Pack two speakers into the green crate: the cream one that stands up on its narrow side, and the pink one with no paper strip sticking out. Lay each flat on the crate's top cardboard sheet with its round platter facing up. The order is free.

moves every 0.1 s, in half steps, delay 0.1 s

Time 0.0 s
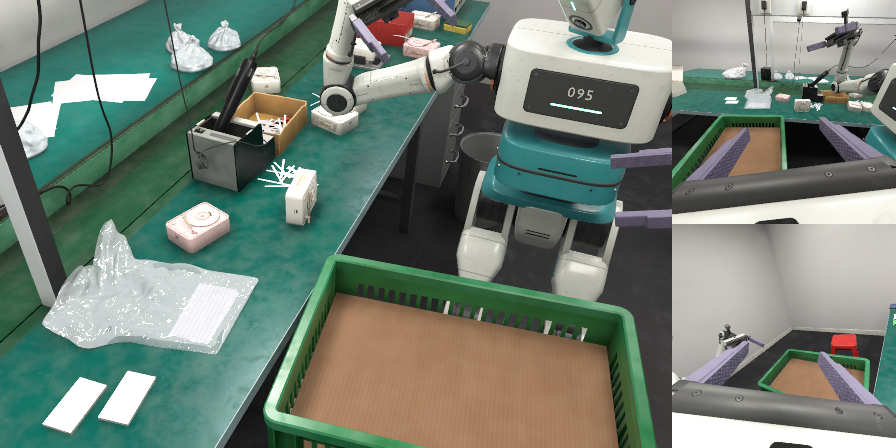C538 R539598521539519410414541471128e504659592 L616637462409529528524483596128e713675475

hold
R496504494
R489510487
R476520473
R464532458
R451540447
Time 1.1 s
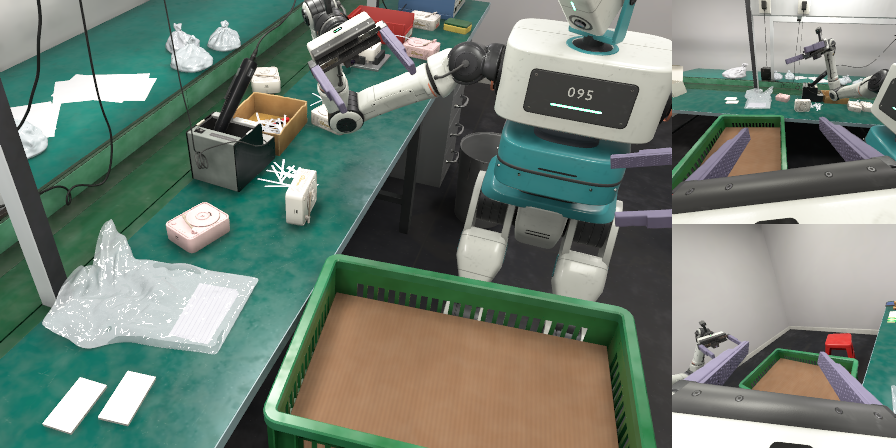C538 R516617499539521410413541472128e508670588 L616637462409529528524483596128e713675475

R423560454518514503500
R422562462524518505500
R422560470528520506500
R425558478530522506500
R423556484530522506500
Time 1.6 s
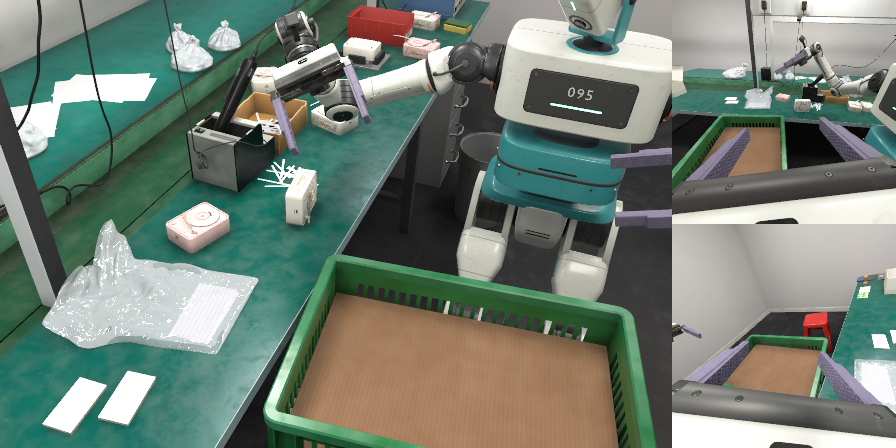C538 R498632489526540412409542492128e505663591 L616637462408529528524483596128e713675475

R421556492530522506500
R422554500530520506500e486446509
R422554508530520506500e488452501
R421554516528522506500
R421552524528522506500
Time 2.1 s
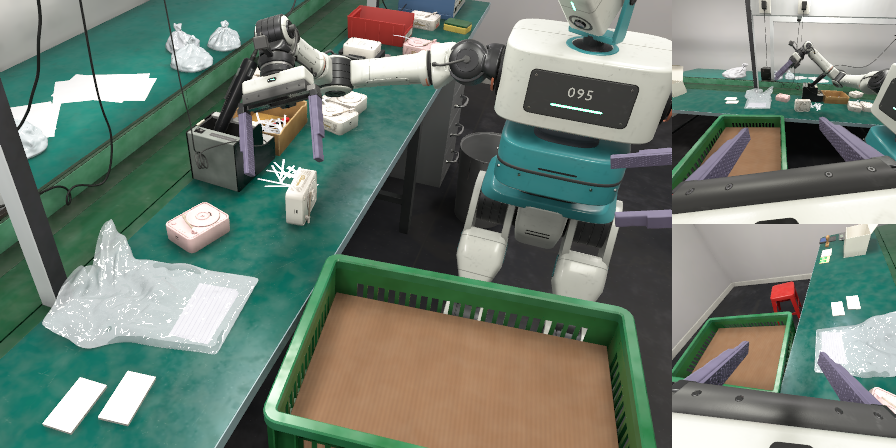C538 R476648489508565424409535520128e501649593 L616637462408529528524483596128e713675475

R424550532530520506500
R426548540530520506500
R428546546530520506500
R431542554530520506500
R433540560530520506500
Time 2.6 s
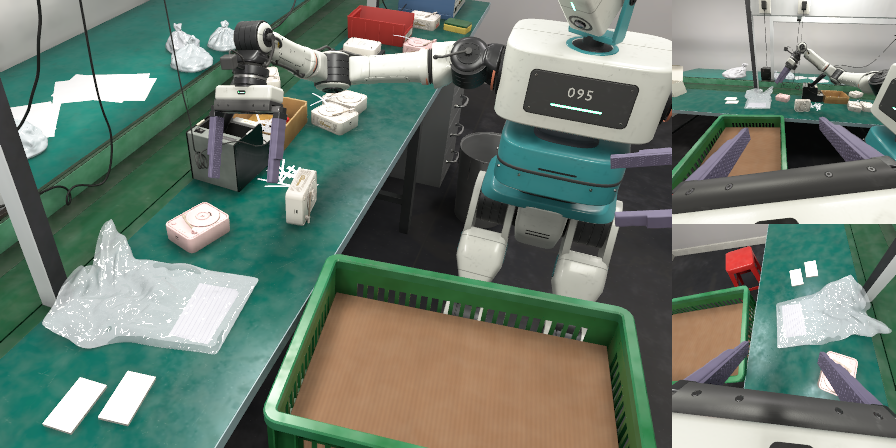C538 R456662499492584446413521545128e500644589 L616637462408529528524483596128e713675475

R435540564530520506500
R435546564528518506500
R433556562524516505500
R441564549518512505500
R456566531512508503500
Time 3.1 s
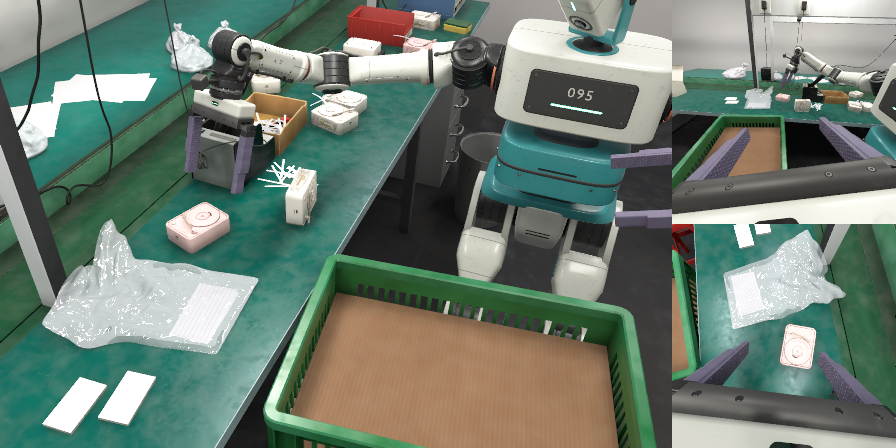C538 R438675516481594471422504562128e499643585 L616637462408529528524483596128e713675475

R473556516
R484540503
R492522498
hold
R500502500
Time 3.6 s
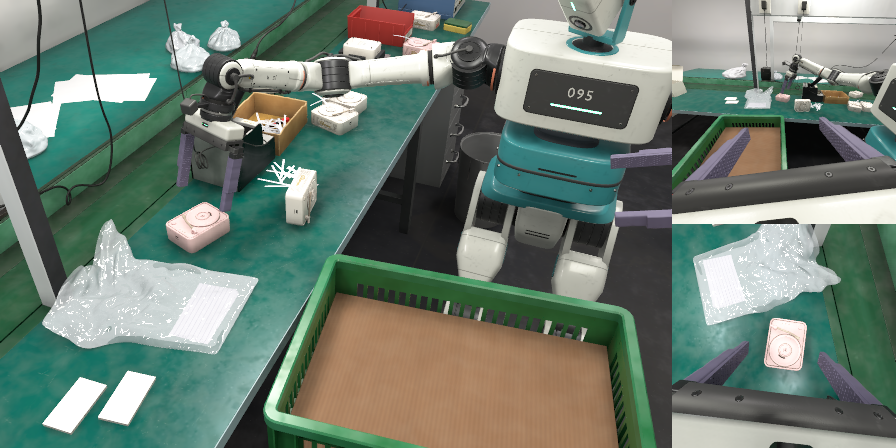C538 R432686519480595475423500564128e499645584 L616637462409529528524483596128e713675475

hold
hold
R498506498
R494518494
R487538489
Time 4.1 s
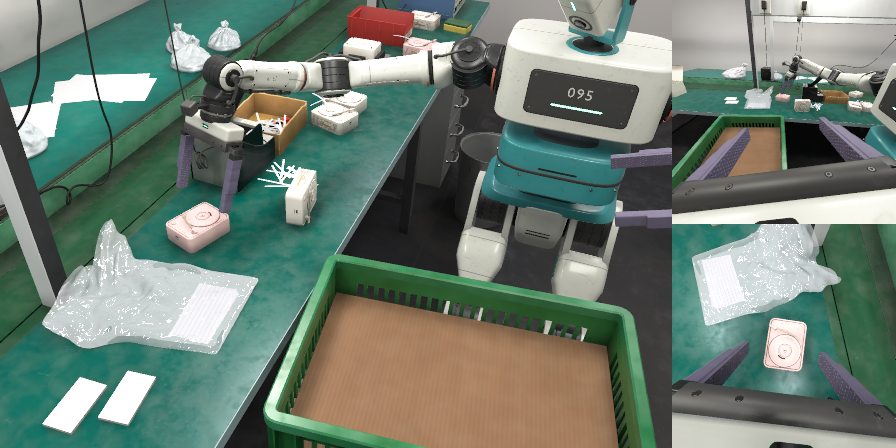C538 R432687519479595475423500564128e499645584 L616637462408529528524483596128e713675475

R483554485
R483560485
R485558485500500502460
R489546487500500502460
R494532492500500500460
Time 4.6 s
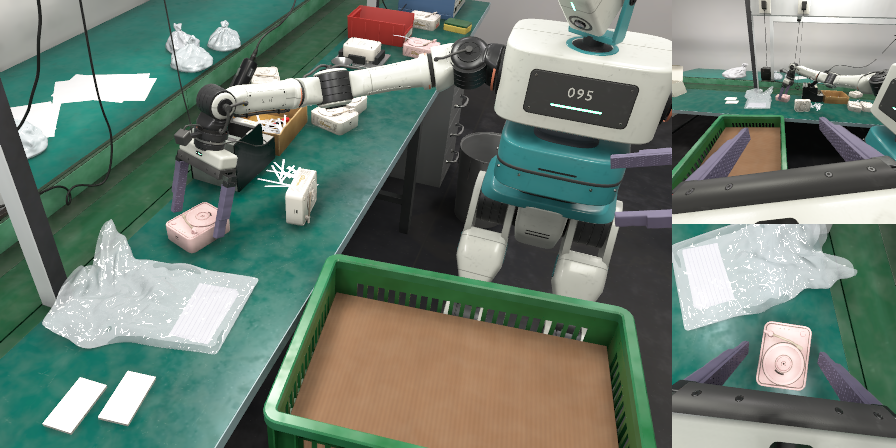C538 R428702515479595475423500564128e500649578 L616637462409529528524483596128e713675475

R496516496
R498506498500500500460
R500500498500500502471
R502500498
R502500498500500500500
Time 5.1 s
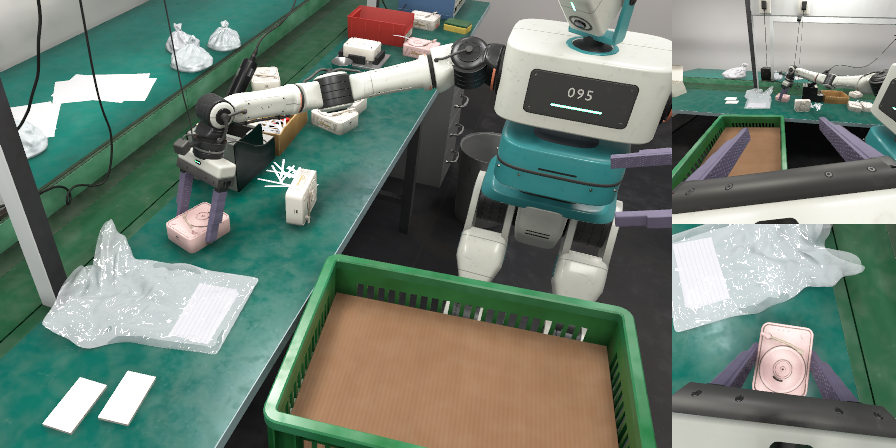C538 R427705514479594475423500564088e501651576 L616637462409529528524483596128e713675475

hold
R500500500
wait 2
R500490500
R500476500
R502456498
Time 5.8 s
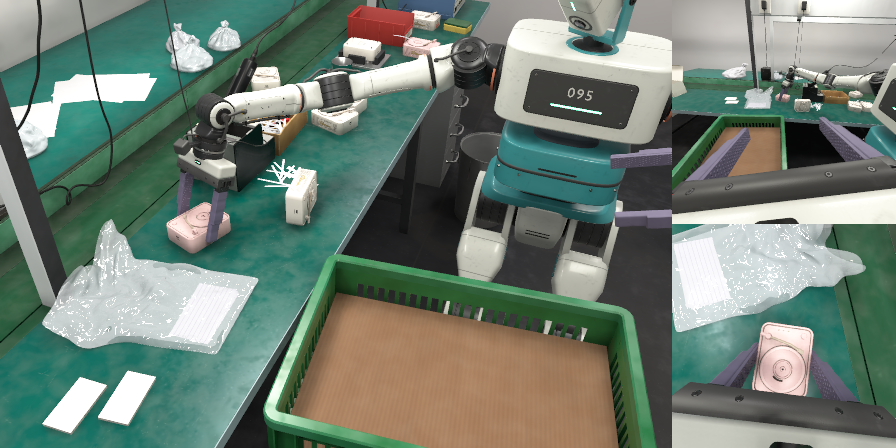C538 R427705514479595475423500564088e500651576 L616637462409529528524483596128e713675475

R504440496
R510436495
R514440493
R512454493
R508470494
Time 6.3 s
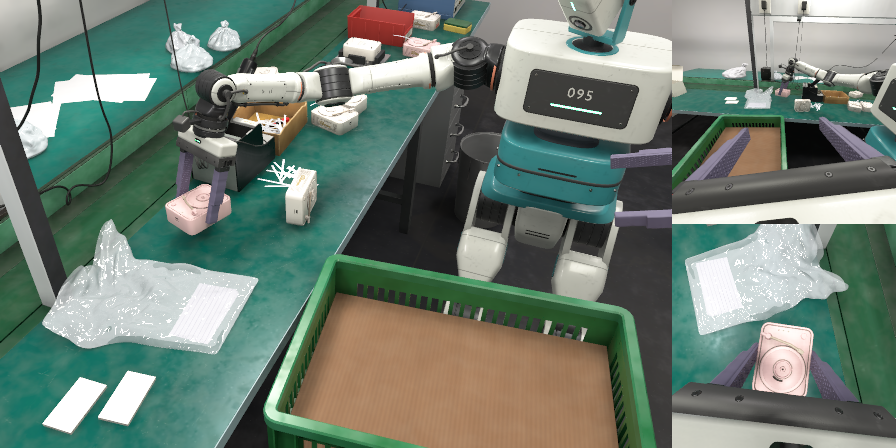C538 R430689513479595475423500564088e500645575 L616637462409529528524483596128e713675475

R504486496
hold
hold
R510492493
R521484487
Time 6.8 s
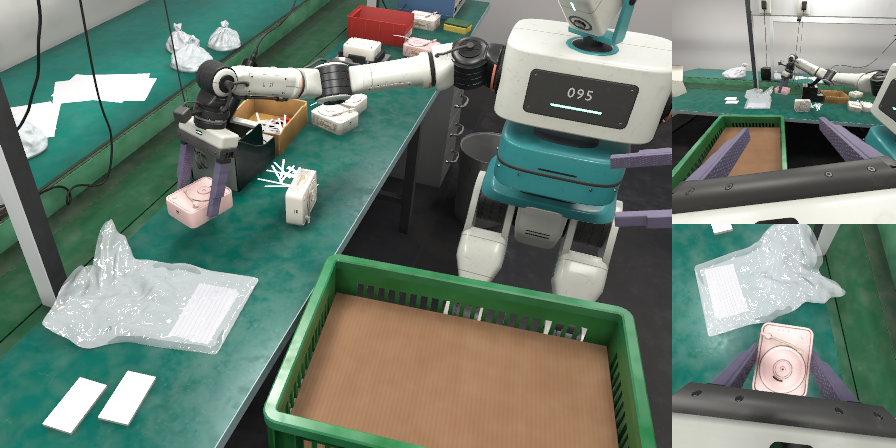C538 R430686512479595475423500564088e499645575 L616637462409529528524483596128e713675475

R537476476
R554472465500498498500e504510496
R569472452500494498500
R579476445500492500500
R585484441500492500500
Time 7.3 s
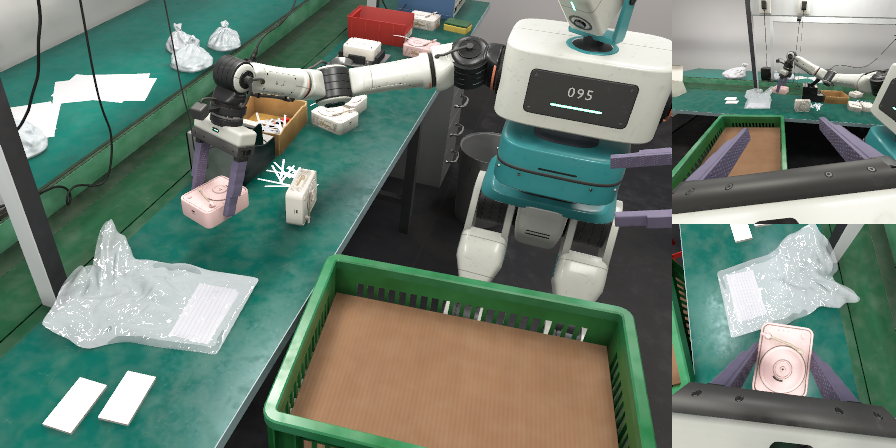C538 R444680502480595475421500562088e500647574 L616637462409529528524483596128e713675475

R587490443500490498500
R585496443500488498500
R585498441500488498500
R587498441500488498500
R587498441498488500500
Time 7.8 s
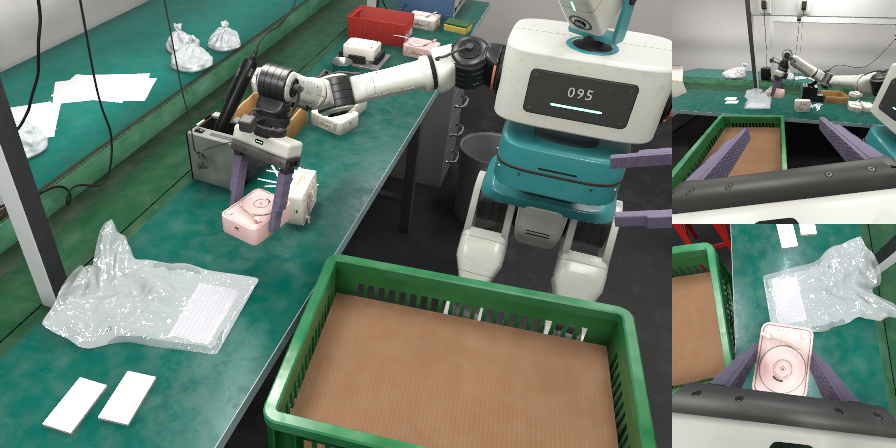C538 R465678488482595473416500555088e501650568 L616637462409529528524483596128e713675475

R587498441500488500500
R585498441500488500500
R585498441500488498500
R587498441500488498500e515498453
R587500441498488500500
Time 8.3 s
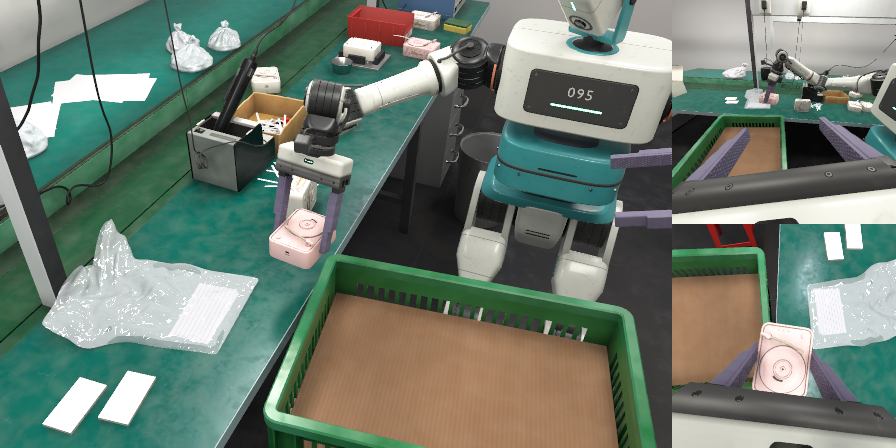C538 R489678472485595471411500545088e505652556 L616637462409529528524483596128e713675475

R585500441498488500500
R585508443500488500500
R583520445500488500500
R575542450498488500500
R564560456500488498500
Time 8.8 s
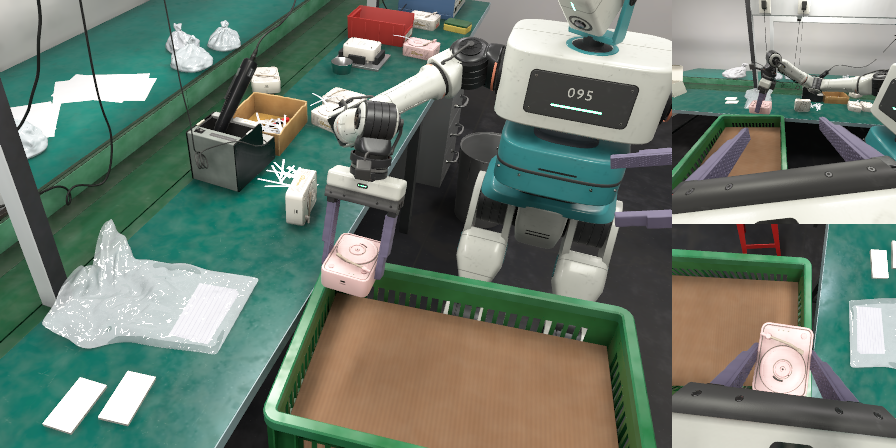C538 R513681456488595470406499535088e512653541 L616637462409529528524483596128e713675475

R550578465500488498500
R539588474498490500500
R525594483498494500500
R517596489500496500500
R510588495
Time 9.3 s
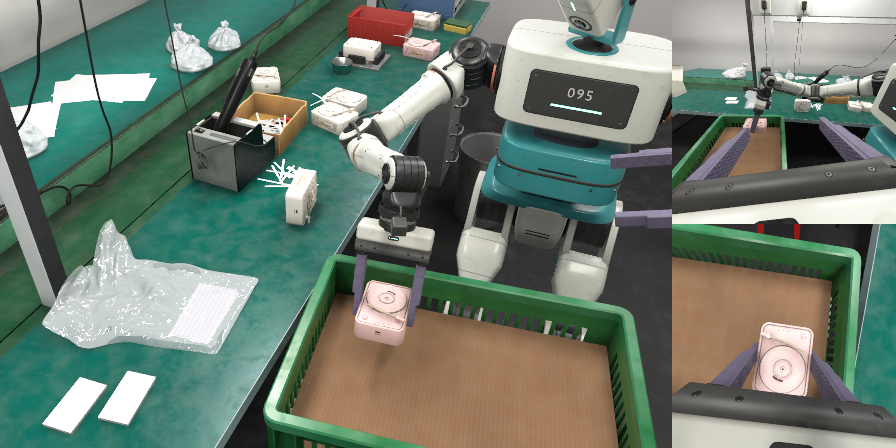C538 R526702447492595469403500526088e517662538 L616637462409529528524483596128e713675475

R504574500
R500554500
R500534500
R500522502
R500514502
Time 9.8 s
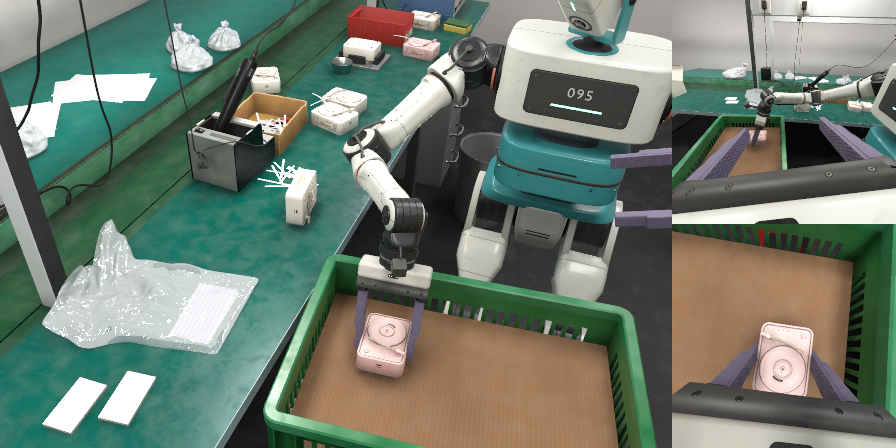C538 R527721446492595469403500525088e520669540 L616637462409529528524483596128e713675475

R500506500
hold
hold
R500502500
R500500500500500500540
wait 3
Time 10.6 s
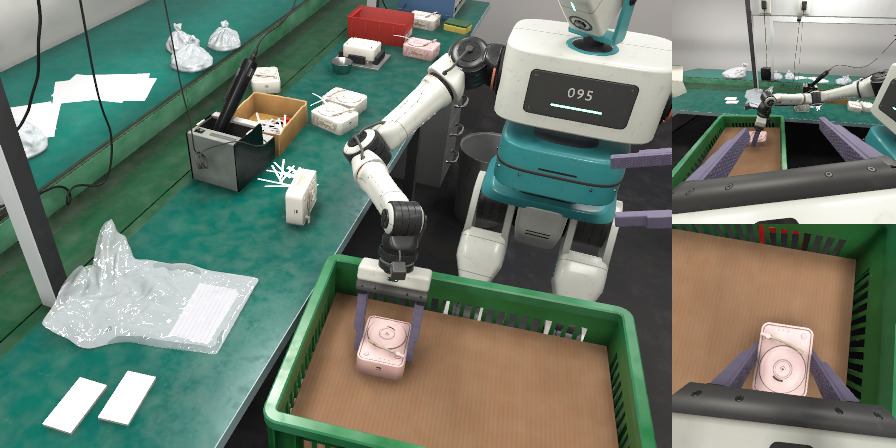C538 R527722446492595468403500525088e520670541 L616637462409529528524483596128e713675475

hold
hold
hold
hold
R500488502e502502500
R500476504
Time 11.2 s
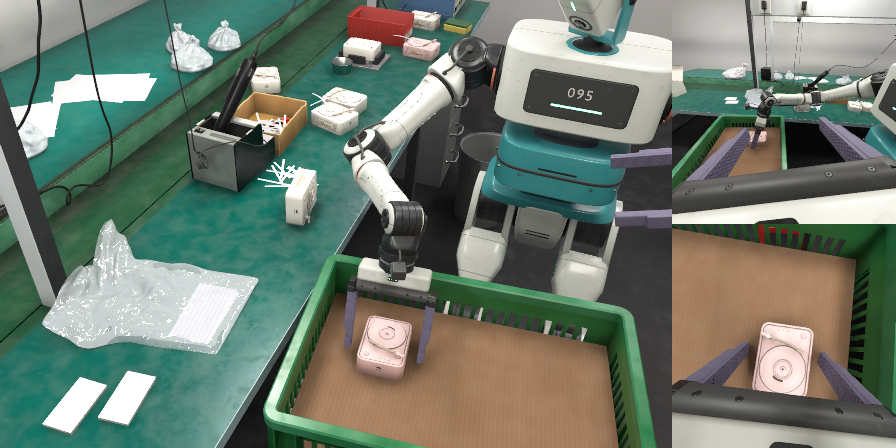C538 R527722446492595469403500525128e520670541 L616637462409529528524483596128e713675475

R502464506
R500454506
R501434510
R501416516502498502500
R501408524508490506500
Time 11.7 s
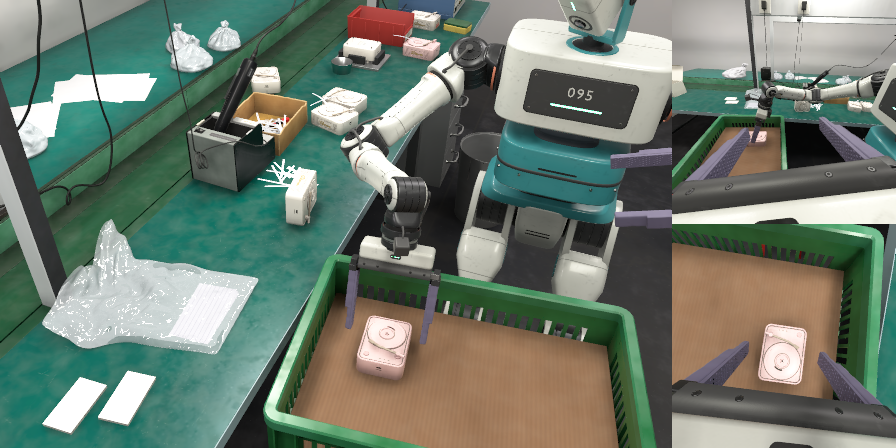C538 R527708448492595468403500525128e518666540 L616637462409529528524483596128e713675475

R500410532514482507500
R498422536519476511500
R496436538523472513500e489440485
R494448540523472513500e485430489
R490454543523474511500e484434499
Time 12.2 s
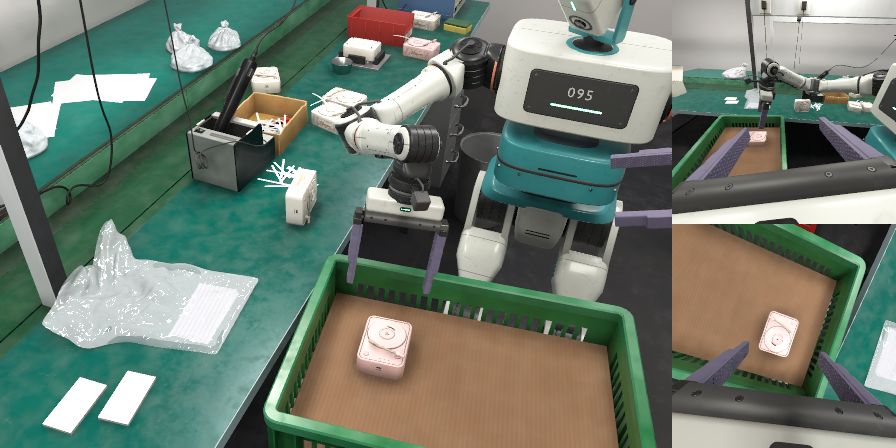C538 R527685459487598482401487501128e514649536 L616637462408529528524483596128e713675475

R490462545523472511500e484434505
R489466547523472511500e485438511
R487468553521474513500e487446513
R487472555521474513500e487448517 Le500500500
R487478555523472511500e489450519
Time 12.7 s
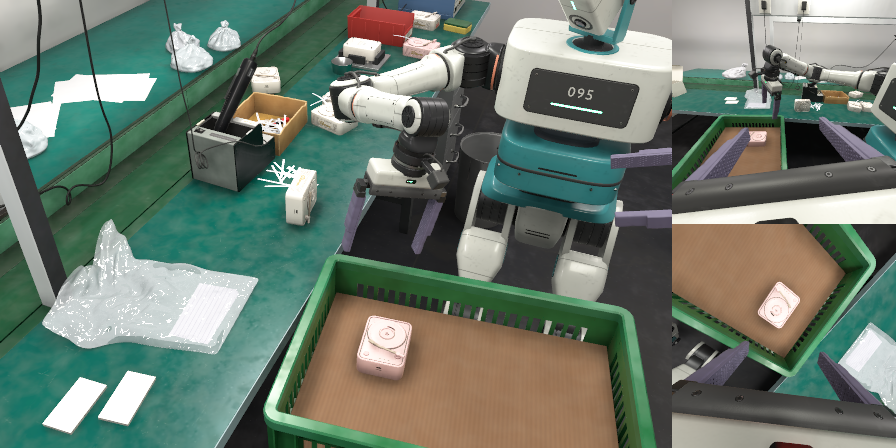C538 R524677471479598496406478475128e510636538 L616637462409529528524483596128e713675475

R485482557523472511500e489450523
R483486559521474513500e489452527
R483490559521474513500e491456527
R483492557523474511500e493462524
R483494557523474511500e493464526
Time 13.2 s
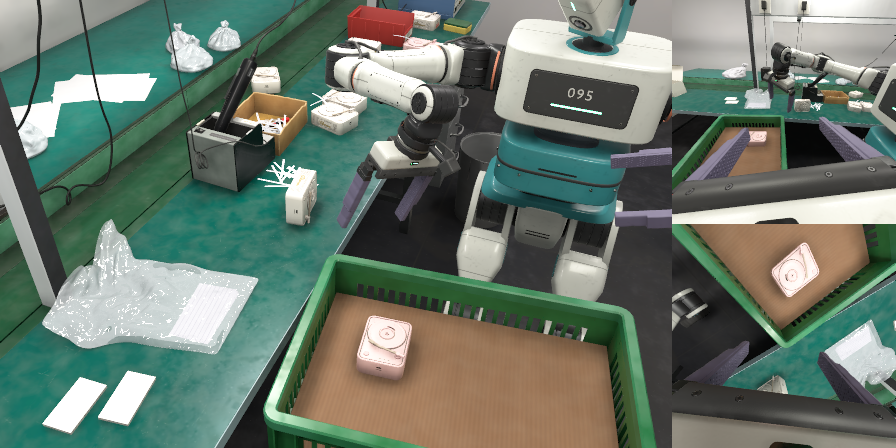C538 R519673487467594509419476447128e507623546 L616637462409529528524483596128e713675475

R483496559523472513500e495464526
R483498557521472513500e496464530
R481498557521474511500e498464530
R481498557523474511500e500464530
R481498557523474513500e502466528
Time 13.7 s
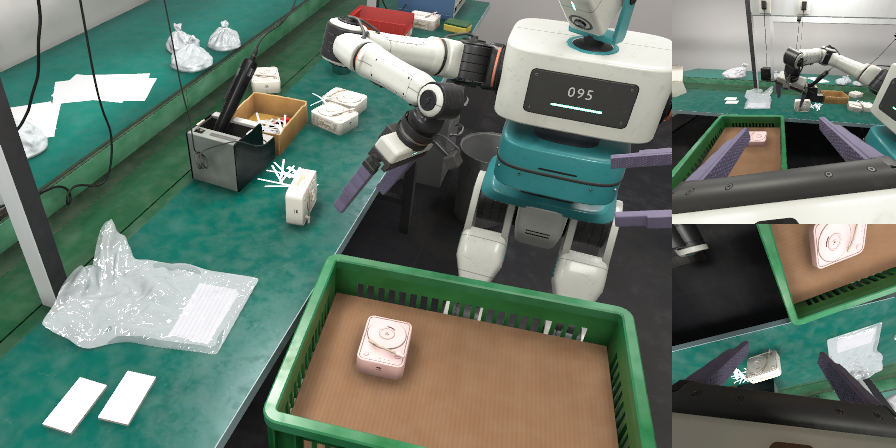C538 R514672503453587516439481423128e506613554 L616637462409529528524483596128e713675475

R481500555521474513500e502468530
R481502555521474511500e502468532
R479504559523474511500e502474532
R474508568523474513500e492494542
R468516574521476513500e483516553
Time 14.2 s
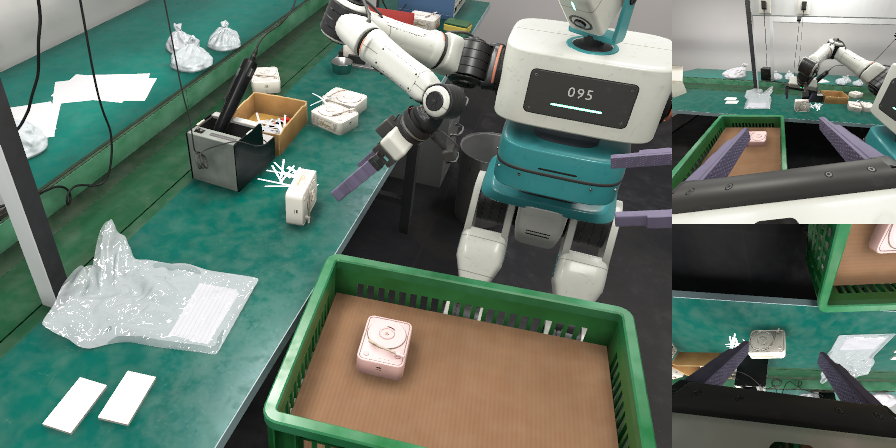C538 R509673519438576518463492407128e506604563 L616637462409529528524483596128e713675475

R464526568515482509500
R465534558510490505500
R472534538504496502500
R481526519
R492514506
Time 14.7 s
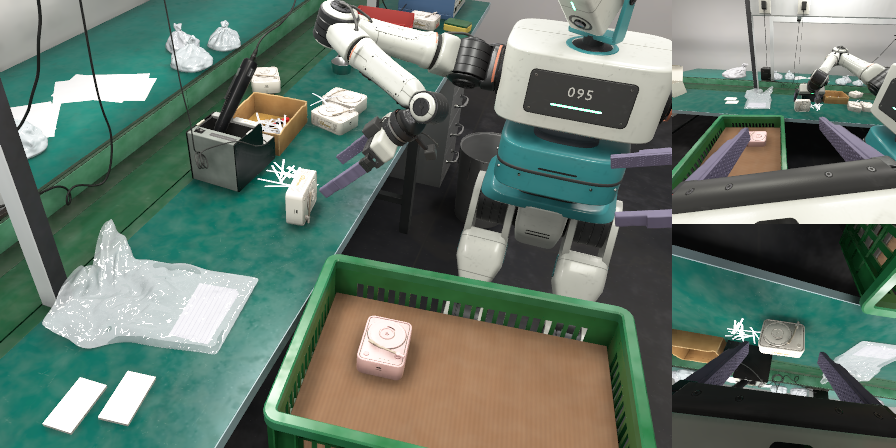C538 R500680534432571517475500403128e501613578 L616637462409529528524483596128e713675475

hold
hold
hold
R492508502
R484518507
R473532512
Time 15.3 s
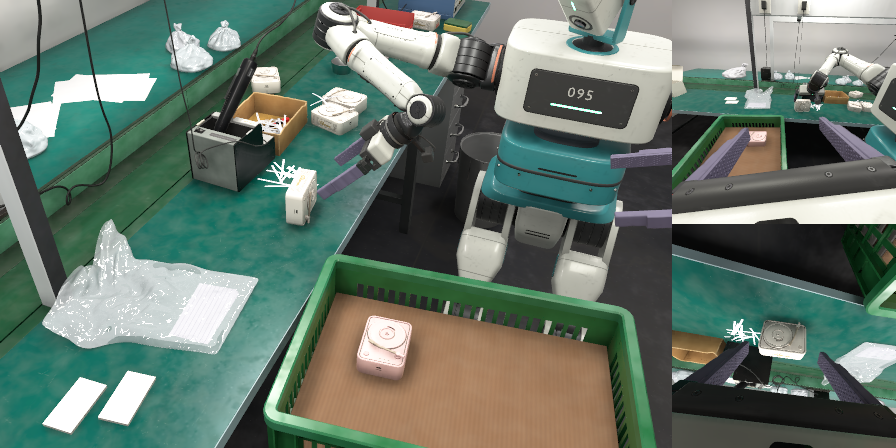C538 R499682534432571518475500403128e501615580 L616637462409529528524483596128e713675475

R463542512e494544532
R455548513e494552540
R453548513e498550538
R459542510e500540532
R467536510500498500473e502532528
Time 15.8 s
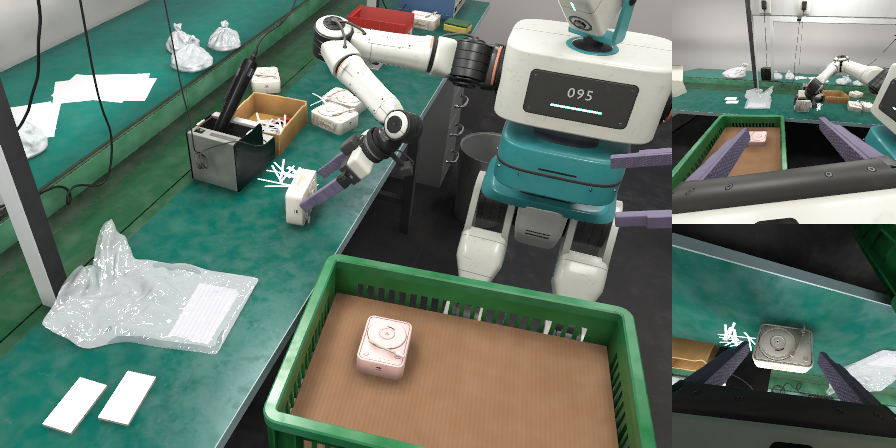C538 R489693537432571518474500403128e499626589 L616637462409529528524483596128e713675475

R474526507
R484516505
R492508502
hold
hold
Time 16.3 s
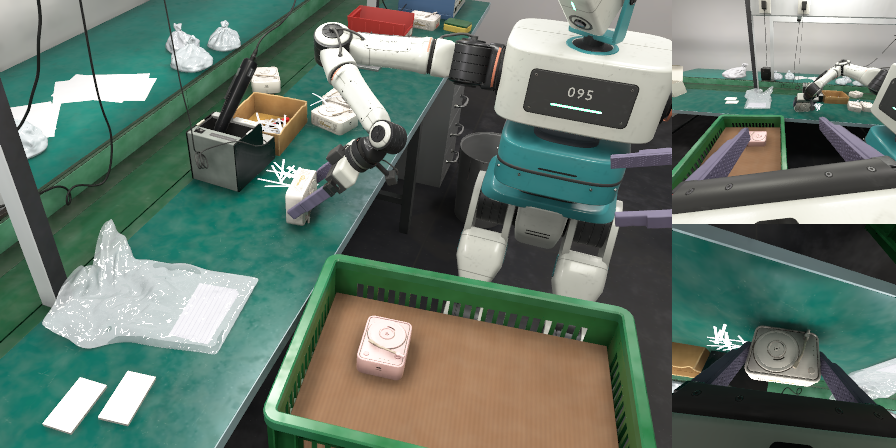C538 R483699539432571517475500403115e500630593 L616637462409529528524483596128e713675475

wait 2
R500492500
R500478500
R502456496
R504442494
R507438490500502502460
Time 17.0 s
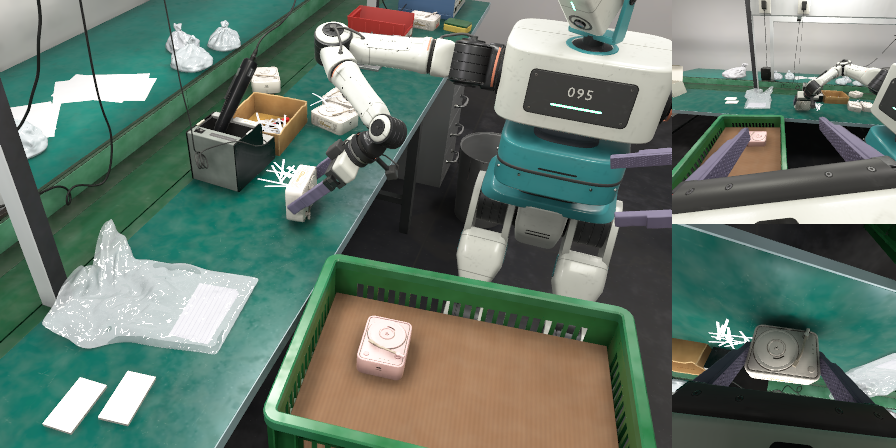C538 R483693539432571517475500403116e500630595 L616637462409529528524483596128e713675475

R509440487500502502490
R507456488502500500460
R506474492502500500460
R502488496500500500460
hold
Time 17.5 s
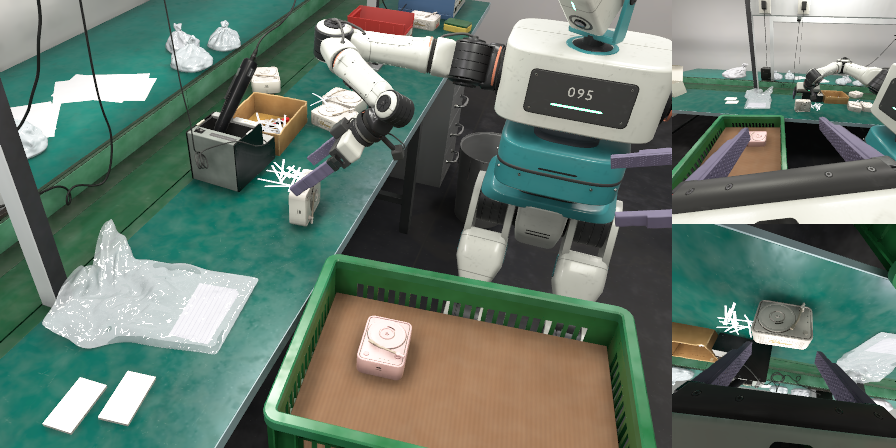C538 R485682536432571518475500403117e500627592 L616637462409529528524483596128e713675475

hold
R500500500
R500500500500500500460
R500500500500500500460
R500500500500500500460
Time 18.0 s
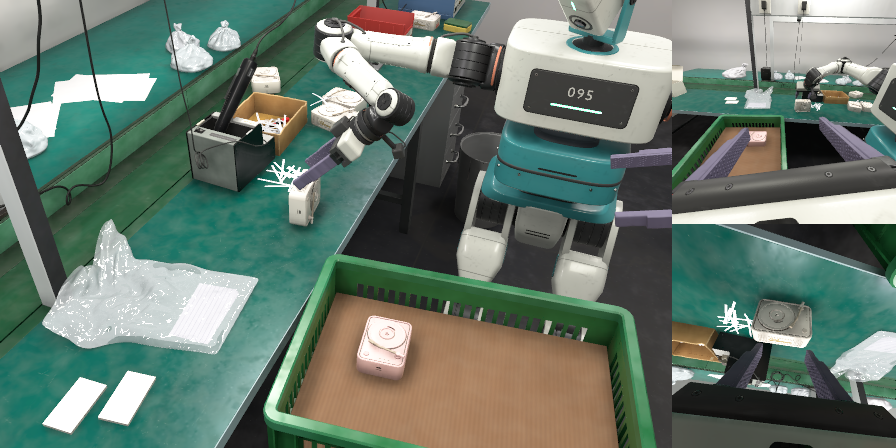C538 R485681536432571518475500403071e500627592 L616637462409529528524483596128e713675475

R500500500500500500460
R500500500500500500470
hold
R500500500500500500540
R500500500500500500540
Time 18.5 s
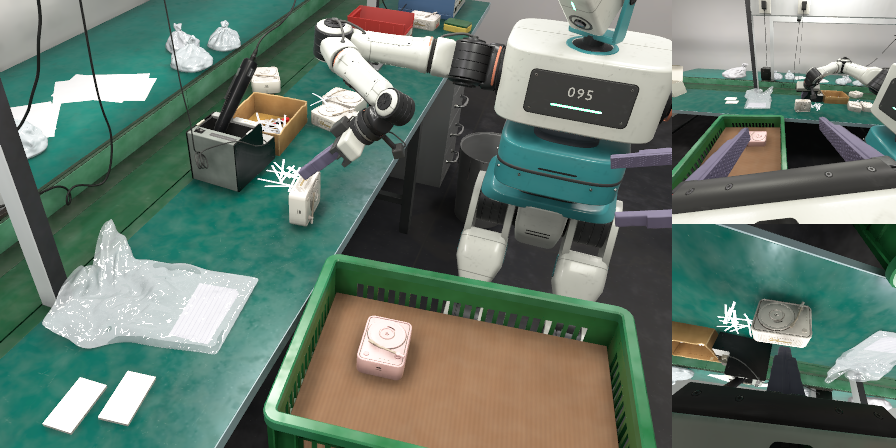C538 R485681536432571518475500403000e500627592 L616637462409529528524483596128e713675475

R500500500500500500540
R500500500500500500540
R500500500500500500540
R500500500500500500540
R500500500500500500540
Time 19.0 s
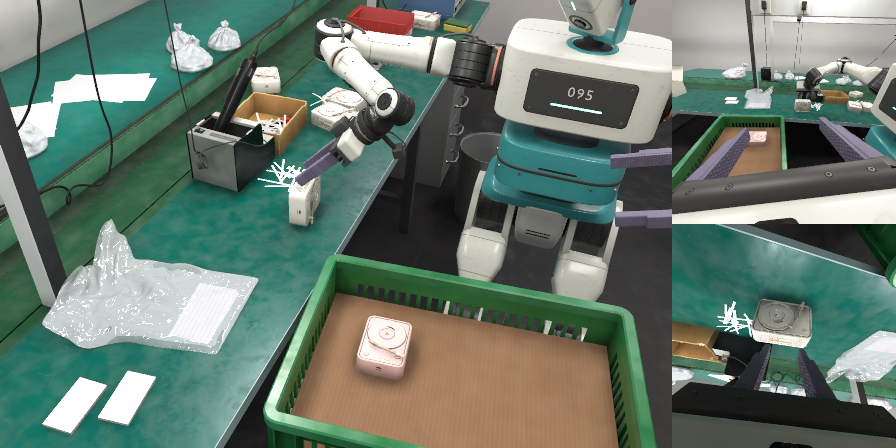C538 R485681536432571518475500403071e500627592 L616637462409529528524483596128e713675475

R500500500500500500540
R500500500500500500537
hold
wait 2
R500500502
R503500512
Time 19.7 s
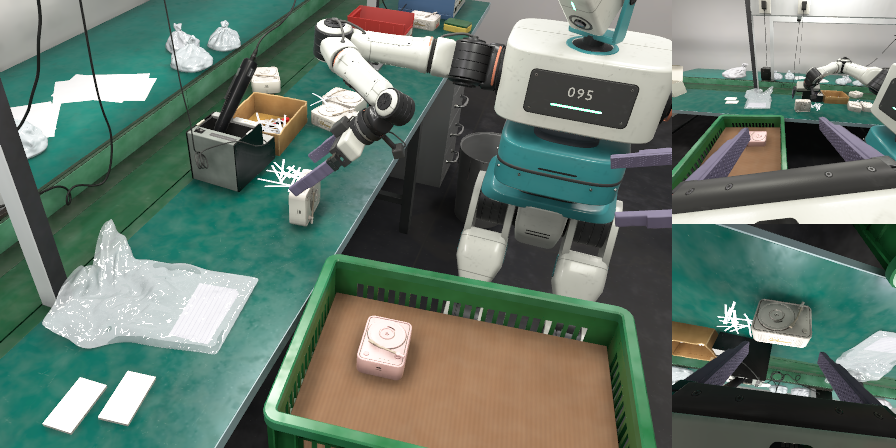C538 R485681536432571518475500403128e500627592 L616637462409529528524483596128e713675475

R505502518500502500500e505498510
R503514512
R498528502
R498548502
R498558502
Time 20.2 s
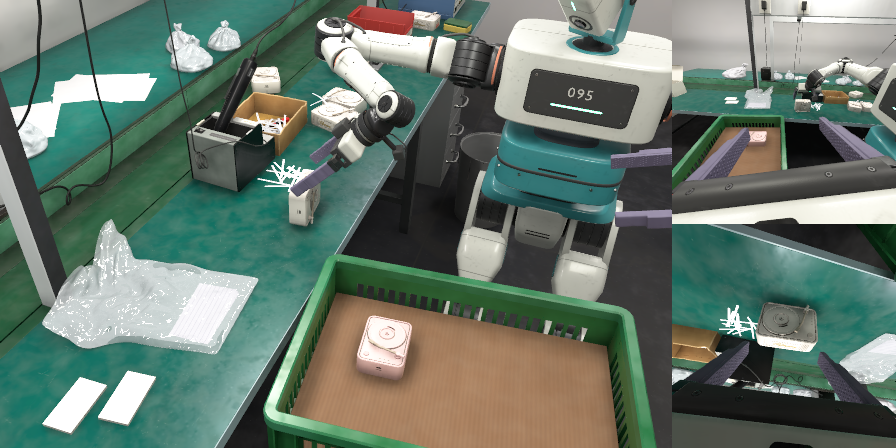C538 R485684539432571518474500403128e500627594 L616637462408529528524483596128e713675475

R498558500
R498550500500500500473
R498538500
R500524500e498512496
R500512500
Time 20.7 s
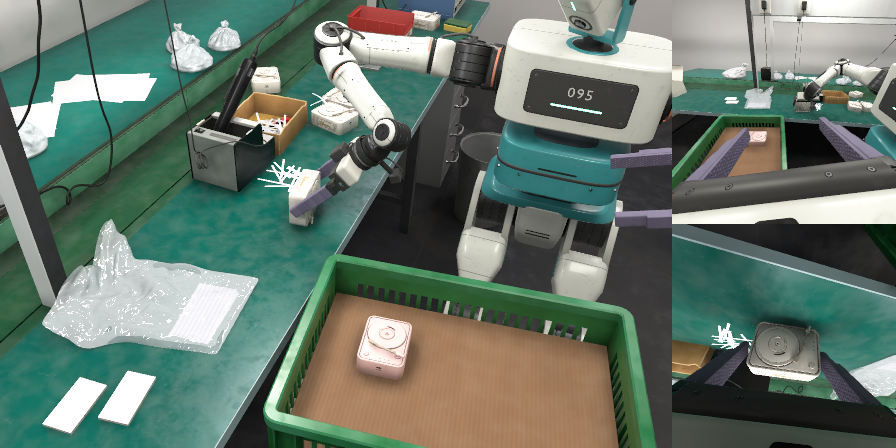C538 R484699539432571519474500403128e499630591 L616637462409529528524483596128e713675475

hold
hold
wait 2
R500492502
R500480502
R502458498
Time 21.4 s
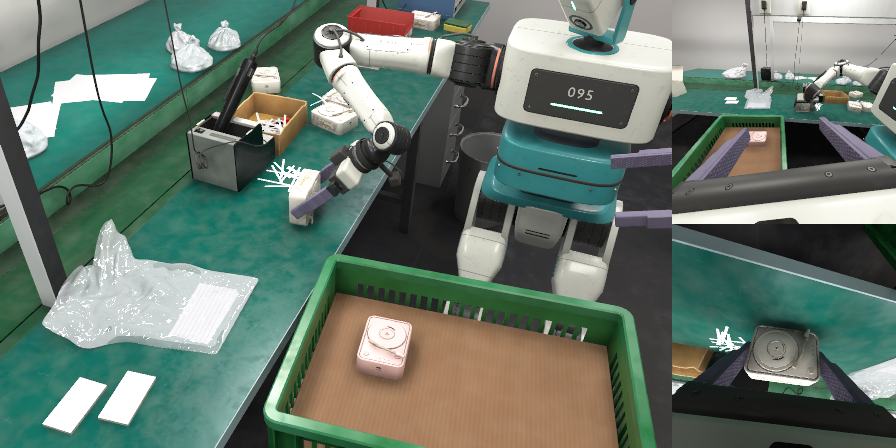C538 R485699539432571519474500403115e499630592 L616637462409529528524483596128e713675475

R504442494
R507436488
R509440485
R507454488
R506470492e499482490
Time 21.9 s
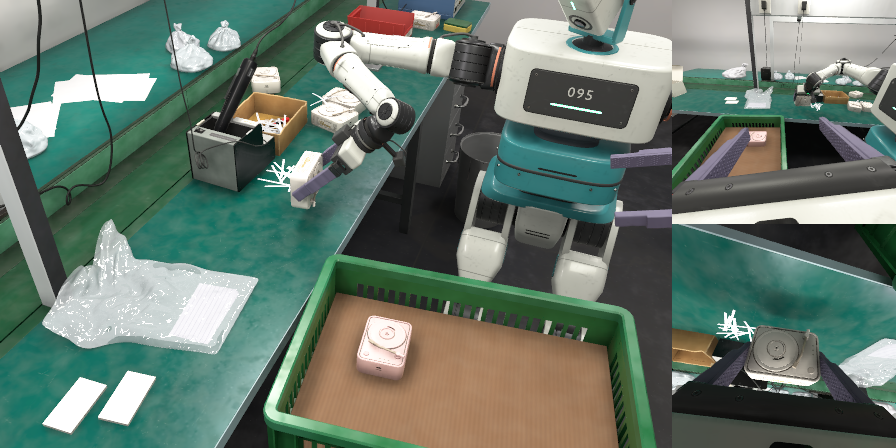C538 R486685537432571518474500403115e499628592 L616637462409529528524483596128e713675475

R502486496e500486494
R500494498e500494498
hold
hold
R507494490
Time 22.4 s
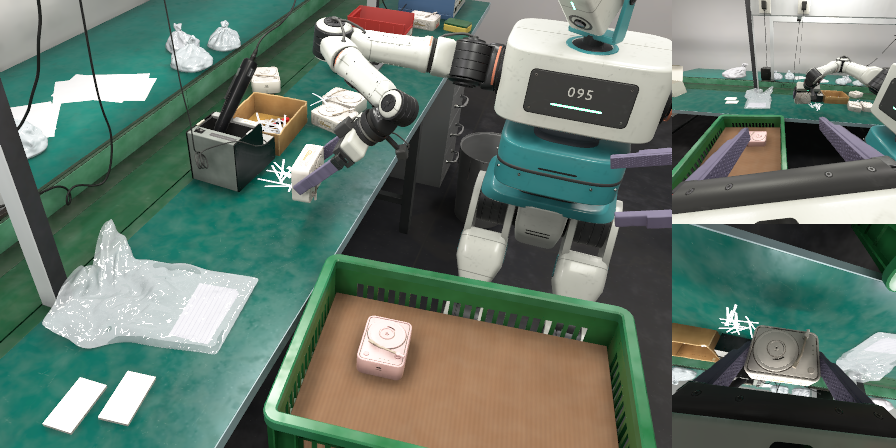C538 R487681536432571519474500403115e499626590 L616637462409529528524483596128e713675475

R517488477
R530482458498502498500
R541478442496502494500e504458430
R554480427491504488500e510454421
R561486416487508485500e516452421
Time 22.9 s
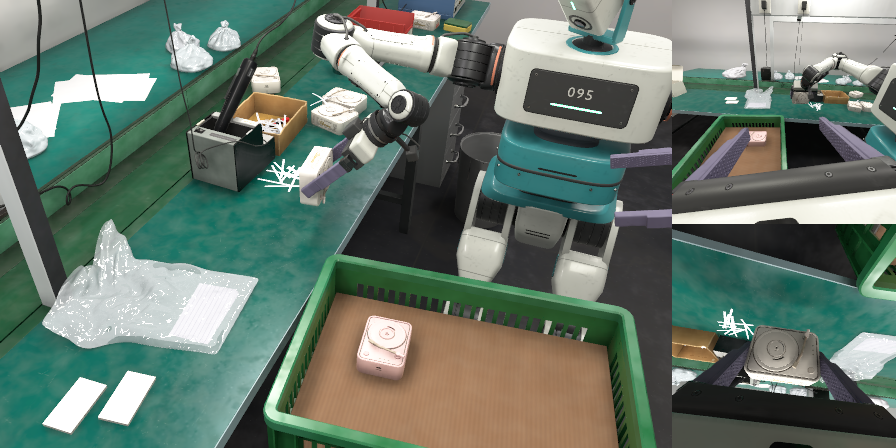C538 R493678527434572518473499404115e500619579 L616637462409529528524483596128e713675475

R563494414483510479500e520456431
R561498414481510475500e519470445
R561502416478512473500e514484457
R560504421476512473500e512494463
R558504421476512473500e510498467
